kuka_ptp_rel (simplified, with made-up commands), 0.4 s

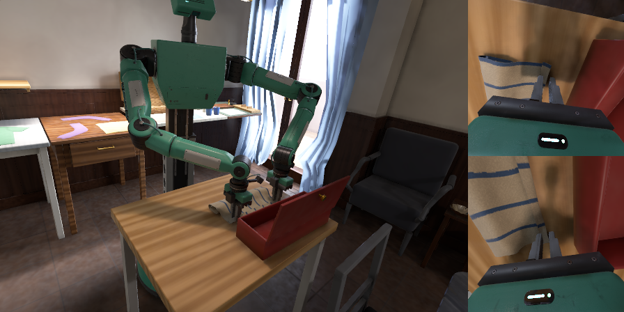R joints 56 3 -79 60 -124 81 -47, 622 49 31, 0 0 -100, 97 25 0, 14. L joints 77 44 -117 92 -103 55 -20, 557 280 27, 0 0 -100, 97 26 0, 13. Torso joints 821. Base. Camera 1326 -336 605, -83 42 -38, 41 91 9

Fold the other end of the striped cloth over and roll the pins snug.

R: PTP_REL {A1 0.59, A2 9.82, A3 2.97, A4 17.09, A5 1.20, A6 7.38, A7 4.28}
L: PTP_REL {A1 3.45, A2 -2.26, A3 0.66, A4 6.83, A5 -0.81, A6 4.46, A7 8.12}
